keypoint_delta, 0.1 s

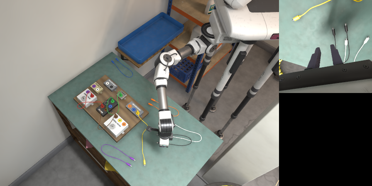R 161 1259 476, 5 100 0, 9 0 100, 28. Base. Camera 1385, 2 84 54, 100 -2 0

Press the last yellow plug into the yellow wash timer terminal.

R473516482501498491530499484 B500500500
